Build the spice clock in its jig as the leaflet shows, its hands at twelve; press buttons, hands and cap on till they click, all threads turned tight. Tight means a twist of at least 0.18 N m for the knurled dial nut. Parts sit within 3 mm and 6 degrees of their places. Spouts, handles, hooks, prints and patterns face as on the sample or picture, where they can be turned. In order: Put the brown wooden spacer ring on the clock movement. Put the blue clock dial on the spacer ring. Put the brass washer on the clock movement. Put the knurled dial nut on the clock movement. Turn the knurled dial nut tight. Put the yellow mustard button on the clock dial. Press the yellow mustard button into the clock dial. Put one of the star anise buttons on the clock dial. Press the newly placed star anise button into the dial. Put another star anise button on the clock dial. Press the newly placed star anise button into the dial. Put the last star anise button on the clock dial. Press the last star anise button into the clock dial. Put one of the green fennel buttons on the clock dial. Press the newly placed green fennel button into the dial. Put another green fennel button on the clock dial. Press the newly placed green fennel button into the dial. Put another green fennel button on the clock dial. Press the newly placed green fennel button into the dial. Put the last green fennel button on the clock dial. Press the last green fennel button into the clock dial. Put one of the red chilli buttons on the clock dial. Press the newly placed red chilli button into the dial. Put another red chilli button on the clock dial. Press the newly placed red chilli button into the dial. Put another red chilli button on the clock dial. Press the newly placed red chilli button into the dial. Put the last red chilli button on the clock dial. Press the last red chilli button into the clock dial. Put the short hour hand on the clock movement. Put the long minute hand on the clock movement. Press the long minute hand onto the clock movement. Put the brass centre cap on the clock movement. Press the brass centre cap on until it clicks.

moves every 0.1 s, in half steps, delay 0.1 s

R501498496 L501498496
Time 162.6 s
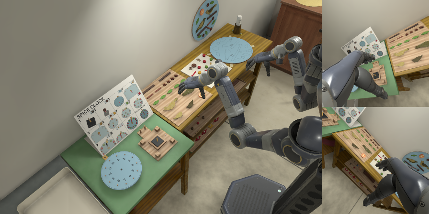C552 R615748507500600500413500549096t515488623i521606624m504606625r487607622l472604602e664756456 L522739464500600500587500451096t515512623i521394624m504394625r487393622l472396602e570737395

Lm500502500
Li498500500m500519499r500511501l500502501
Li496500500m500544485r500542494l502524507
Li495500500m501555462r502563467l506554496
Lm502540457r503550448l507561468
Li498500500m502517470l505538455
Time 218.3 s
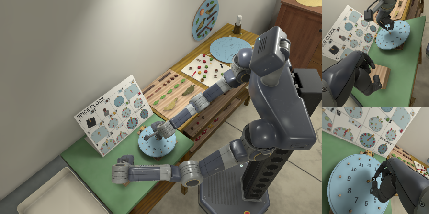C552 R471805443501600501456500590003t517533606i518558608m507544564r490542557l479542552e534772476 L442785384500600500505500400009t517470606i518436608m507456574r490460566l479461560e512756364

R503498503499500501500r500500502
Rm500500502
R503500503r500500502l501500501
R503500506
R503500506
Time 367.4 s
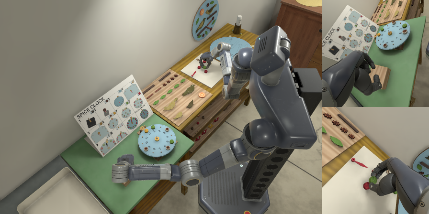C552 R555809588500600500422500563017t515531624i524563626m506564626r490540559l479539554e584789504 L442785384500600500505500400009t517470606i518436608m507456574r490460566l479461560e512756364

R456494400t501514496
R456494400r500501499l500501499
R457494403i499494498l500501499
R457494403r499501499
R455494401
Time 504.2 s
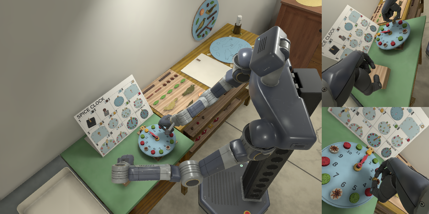C552 R482804450500600501422500563002t518534606i519557608m507545564r490542557l478542551e550783492 L442785384500600500505500400009t517470606i518436608m507456574r490460566l479461560e512756364

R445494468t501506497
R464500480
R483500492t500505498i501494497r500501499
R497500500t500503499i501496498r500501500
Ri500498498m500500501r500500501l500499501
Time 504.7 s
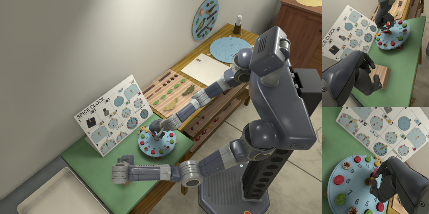C552 R471804444500600501422500563001t518534606i519556608m507545563r490543556l478542551e538776486 L442785384500600500505500400009t517470606i518436608m507456574r490460566l479461560e512756363

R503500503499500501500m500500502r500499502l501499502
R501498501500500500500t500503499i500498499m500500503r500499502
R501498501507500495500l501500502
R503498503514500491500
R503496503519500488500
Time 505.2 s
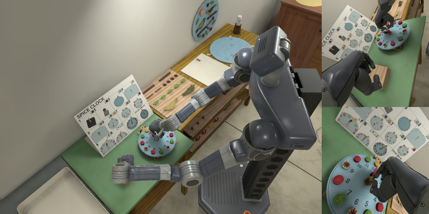C552 R471804444502600504422499563000t518535606i519556608m507545566r490542559l479541553e537775486 L442785384500600500505500400009t517470606i518436608m507456574r490460566l479461560e512756363

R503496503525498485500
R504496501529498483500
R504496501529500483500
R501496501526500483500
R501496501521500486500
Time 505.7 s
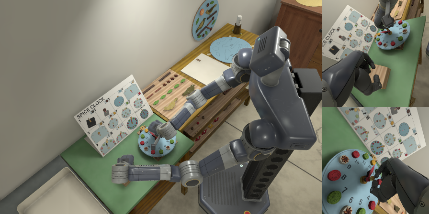C552 R472803446517594528422496562000t518535606i519556608m507545566r490542559l479541554e530769479 L442785384500600500505500400009t517470606i518436608m507456574r490460566l479461560e512756363

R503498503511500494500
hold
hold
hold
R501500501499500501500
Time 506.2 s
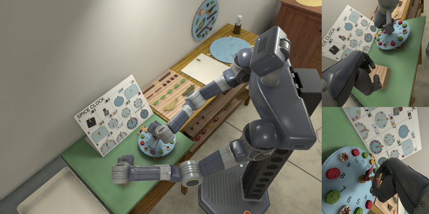C552 R472803446521591535421495562000t518535606i519556608m507545566r490542559l479541554e528766475 L442785384500600500505500400009t517470606i518436608m507456574r490460566l479461560e512756363

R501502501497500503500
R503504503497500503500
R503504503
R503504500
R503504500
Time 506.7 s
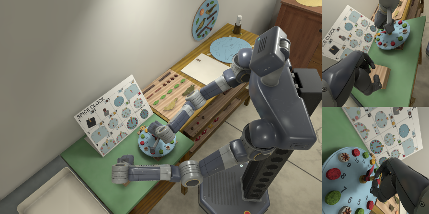C552 R472804446520592534422494562000t518535606i519556608m507545566r490542559l479541554e528767476 L442785384500600500505500400009t517470606i518436608m507456574r490460566l479461560e512756364

Ri500497499m500499501r500500501
R501502501
hold
Rt500502499
hold
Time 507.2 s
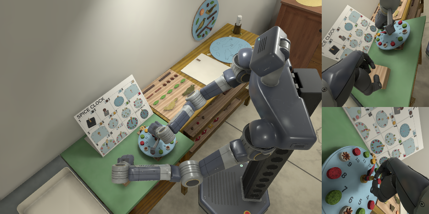C552 R472805446520592534422494562000t517536606i519554608m507544567r490542560l479541554e529767476 L442785384500600500505500400009t517470606i518436608m507456574r490460566l479461560e512756364

hold
Ri500499499
Rt501500500i500499500
Rt500498500i500502500
Rt500496501i499503500
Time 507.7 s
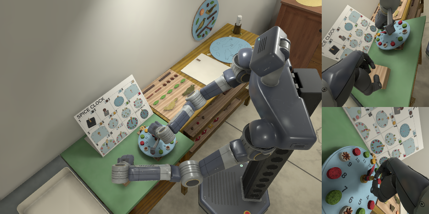C552 R472805446520592534422494562000t517536606i519554608m507544567r490542560l479541554e529767476 L442785384500600500505500400009t517470606i518436608m507456574r490460566l479461560e512756363

Rt500495501i499505500
Rt500493500i499509500m500500502r500500502l500500502
Rt500496500i499508500m500501503r500498503l500499504
Rm499500505r500499504
Rm499500505r500498503l500499503
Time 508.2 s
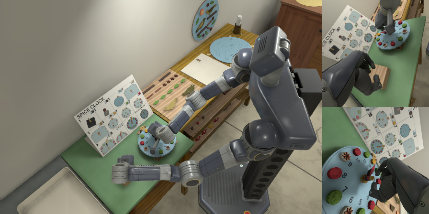C552 R472805446520592534421494562011t517529606i518565608m507544569r490541562l478540557e528767476 L442785384500600500505500400009t517470606i518436608m507456574r490460566l479461560e512756363

Rr500500502
R501498501497500503500m500500502r500500502
R501496501492500506500l501500501
R503494503483500509500
R504492501476500514500
